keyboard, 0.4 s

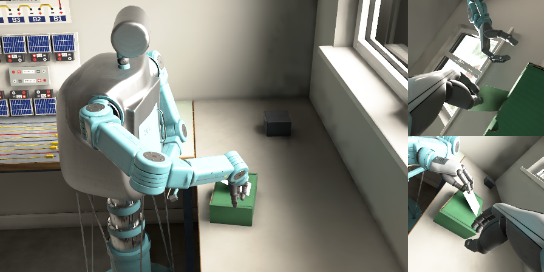R 89 958 1311, 0 100 0, 33 0 94, 30, tips 15 25 124, 21 69 125, 4 69 126. L 48 970 1468, 91 40 10, -41 87 26, 0, tips 15 -42 124, 21 -53 125, 4 -51 126. Base. Camera 1898, -1 48 88, 100 2 0

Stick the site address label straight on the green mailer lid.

L> a9 f24 w1
